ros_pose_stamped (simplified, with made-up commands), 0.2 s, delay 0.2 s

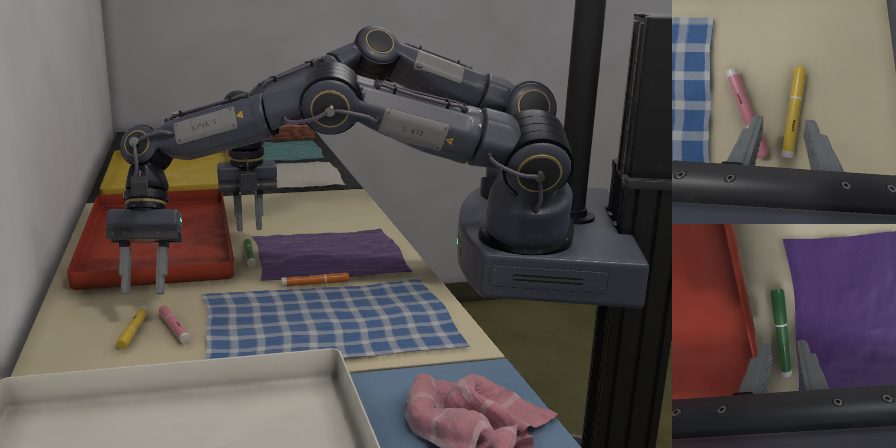R 584 78 67, 0 -1 -100, -94 -35 1, 26. L 657 408 64, -10 46 -88, 97 23 1, 42. Base. Camera 152 1430 528, 18 -93 -31, -98 -19 0
right_pose: {position: {x: 0.5843, y: 0.0780, z: 0.0670}, orientation: {x: 0.821, y: -0.571, z: 0.000, w: 0.004}}
right_gripper: {position: 0.0260}
left_pose: {position: {x: 0.6570, y: 0.4083, z: 0.0643}, orientation: {x: -0.600, y: -0.762, z: -0.156, w: 0.188}}
left_gripper: {position: 0.0424}
base: {forward: 0.0000, left: 0.0000, turn_left: 0.000}

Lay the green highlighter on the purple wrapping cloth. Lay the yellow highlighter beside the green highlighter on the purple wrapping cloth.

right_pose: {position: {x: 0.5873, y: 0.0810, z: 0.0661}, orientation: {x: 0.824, y: -0.566, z: -0.001, w: -0.001}}
left_pose: {position: {x: 0.6674, y: 0.4260, z: 0.0452}, orientation: {x: -0.628, y: -0.734, z: -0.168, w: 0.196}}
base: {forward: -0.0001, left: 0.0000, turn_left: 0.000}
